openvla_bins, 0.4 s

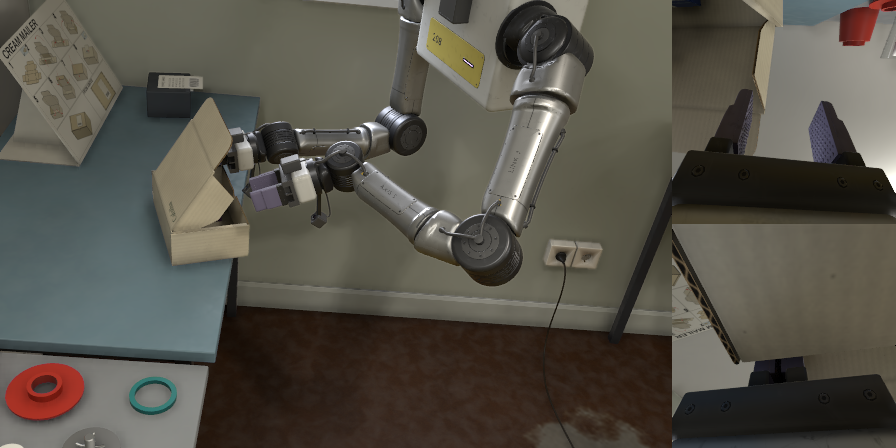R -289 -144 1672, -95 20 -24, 31 55 -78, 2. L -146 -58 1463, -96 29 0, 13 43 -89, 56. Base. Camera 965, 10 -82 -57

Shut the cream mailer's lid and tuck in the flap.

128 128 128 128 128 128 12 119 108 99 105 180 115 153 128 128 128
